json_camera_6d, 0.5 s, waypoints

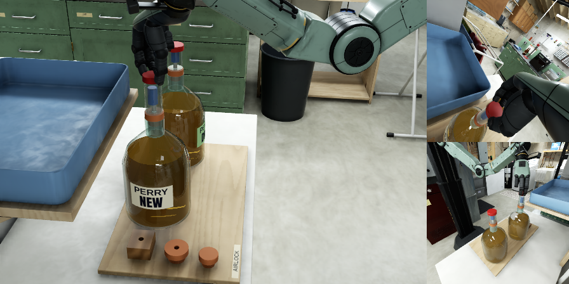R -123 -145 1003, -3 86 52, -49 -46 74, 36, tips 20 27 148, 31 83 150, 8 82 150, -13 51 67. Base. Camera 780, 2 -85 -52
{"arm": {"position": [-0.123, -0.145, 1.003], "rotation": [-0.873, 0.233, -0.428, -0.486, -0.462, 0.742], "gripper": 0.036, "thumb": [0.020, 0.027, 0.148], "index": [0.031, 0.083, 0.150], "middle": [0.008, 0.082, 0.150], "ring": [-0.013, 0.051, 0.067]}, "base": [0.000, 0.000, 0.000]}

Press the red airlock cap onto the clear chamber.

{"arm": {"position": [-0.125, -0.134, 1.010], "rotation": [-0.873, 0.232, -0.428, -0.486, -0.478, 0.732], "gripper": 0.021, "thumb": [0.023, 0.059, 0.139], "index": [0.028, 0.065, 0.145], "middle": [0.007, 0.068, 0.145], "ring": [-0.013, 0.051, 0.067]}, "base": [0.000, 0.000, 0.000]}
